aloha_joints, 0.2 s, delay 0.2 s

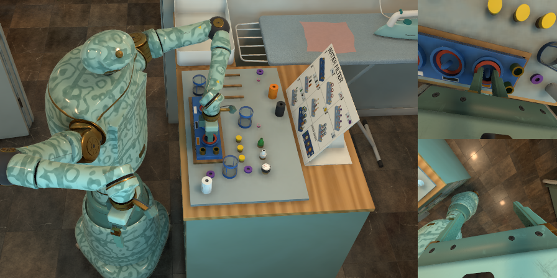R joints 27 129 -10 112 164 -109 46, 306 -456 1232, 1 0 -100, 0 -100 0, 110. L joints 106 38 -117 123 108 -81 128, 375 151 946, 0 1 -100, 35 -94 -1, 20. Torso joints 353. Base. Camera 673 -1069 2427, -15 62 -77, 96 27 3
[1.854, 0.657, -2.048, 2.147, 1.890, -1.412, 2.234, 0.18, 0.471, 2.251, -0.166, 1.947, 2.861, -1.902, 0.802, 1.00, 0.353, 0.000, 0.000, 0.000]

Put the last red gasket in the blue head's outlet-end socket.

[1.829, 0.656, -2.056, 2.139, 1.857, -1.399, 2.232, 0.21, 0.471, 2.251, -0.166, 1.947, 2.861, -1.902, 0.802, 1.00, 0.353, 0.000, 0.000, 0.000]
